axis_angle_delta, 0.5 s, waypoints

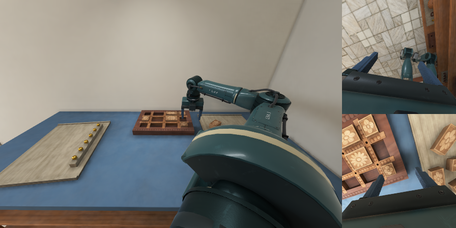R 303 -640 103, 6 -13 -99, -91 -42 0, 85. L 300 280 148, 1 1 -100, 0 -100 -1, 110. Base. Head -57 30. Camera 78 -76 465, 47 -73 -50, -84 -54 0

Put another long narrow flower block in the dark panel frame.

right position: -19.7 -6.2 -1.6; rotation: 0.76 0.33 -0.56 10.1
left position: 0.0 0.0 0.0
head: 0.2 -0.1
